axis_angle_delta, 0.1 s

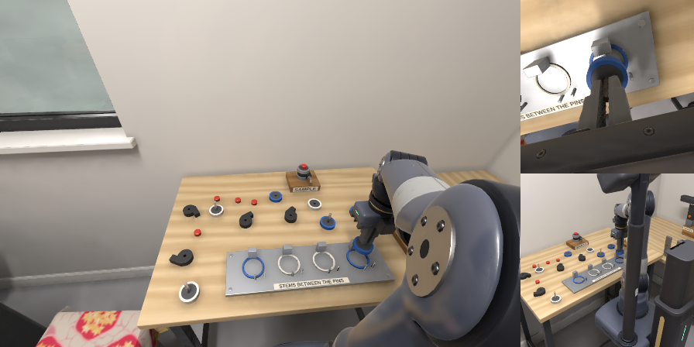R 333 -160 106, 0 0 -100, -1 -100 0, 7. Base. Camera 26 146 584, 78 -7 -62, -9 -100 0

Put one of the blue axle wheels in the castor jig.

position: -0.5 0.2 -0.2; rotation: 0.26 0.96 0.02 0.2; gripper: 0.0
